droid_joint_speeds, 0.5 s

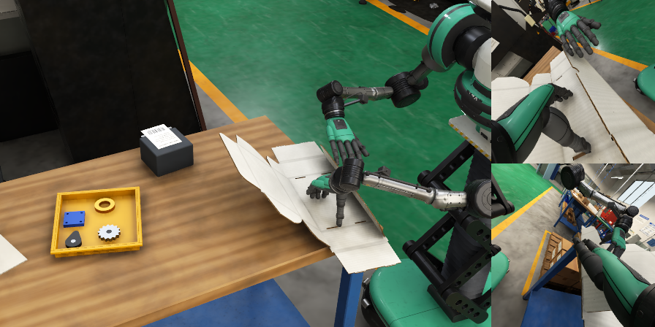R joints 10 31 -6 110 79 -84 -61, 403 -143 857, 4 26 -97, 13 96 26, 30, tips 56 103 74, 27 143 96, 4 153 102, -18 145 97, -37 122 86. L joints 54 16 -38 70 73 -84 -63, 543 39 865, 2 -3 -100, 5 100 -3, 96, tips 16 12 123, 21 -105 124, 4 -107 125, -13 -107 121, -28 -103 103. Torso joints 266. Base. Camera 1253 1246 1973, -29 -76 -57, -94 34 2

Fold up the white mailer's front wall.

[-0.50, 0.03, 0.34, 0.21, 0.25, -0.01, -0.29, 0.69, 0.000, 0.000, 0.000, 0.000, 0.000, 0.000, 0.000, 0.000, 0.000, 0.000, 0.000, 0.000, -0.004, 0.001, 0.001, 0.01, 0.00, 0.00, -0.01, 0.00, -0.01, -0.01, 0.00, 0.000, 0.000, 0.000, 0.000, 0.000, 0.000, 0.000, 0.000, 0.000, 0.000, 0.000, 0.000, 0.000, 0.000, 0.000, -0.001, 0.000, 0.000, 0.000]
